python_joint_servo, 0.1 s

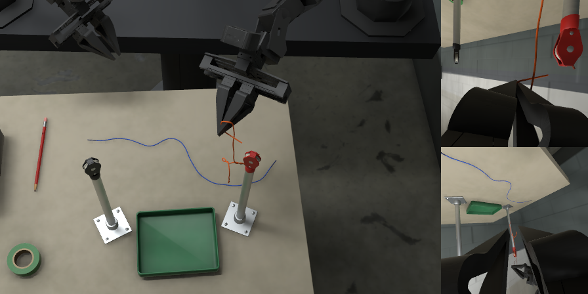R joints 51 -10 138 1 -10 -4, 327 -143 183, 56 68 -48, -79 61 -5, 14. L joints 43 23 70 130 -21 -139, 579 62 341, 86 -43 -28, 49 85 20, 0. Camera 1031 22 1178, -45 4 -89, 1 100 4
right.servo_j([0.886, -0.173, 2.410, 0.019, -0.169, -0.077])
right.gripper.move(0.014)
left.servo_j([0.751, 0.397, 1.227, 2.262, -0.367, -2.420])
left.gripper.move(0.000)

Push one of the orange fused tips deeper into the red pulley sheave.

left.servo_j([0.761, 0.395, 1.232, 2.213, -0.382, -2.391])
